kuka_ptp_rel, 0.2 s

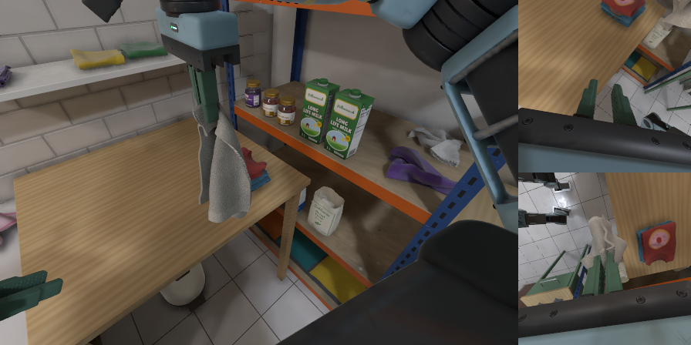R joints 138 25 -90 88 -63 103 -36, 454 -101 1247, 0 0 -100, 98 22 0, 5. L joints 132 73 -116 143 66 -41 35, 402 182 1067, 51 -53 -68, -72 -69 -1, 22. Torso joints 471. Base. Head -26 41. Camera 147 -35 1398, 68 -33 -66, -43 -90 0

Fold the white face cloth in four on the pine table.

R: PTP_REL {A1 -0.02, A2 -0.28, A3 -0.04, A4 -0.26, A5 -0.02, A6 0.02, A7 -0.01}
R: GRIP(0.0)
L: PTP_REL {A1 -0.01, A2 0.23, A3 -0.09, A4 -0.13, A5 0.24, A6 0.16, A7 -0.45}
SET_base({forward 6.2, left 11.1, turn_left 4.23})
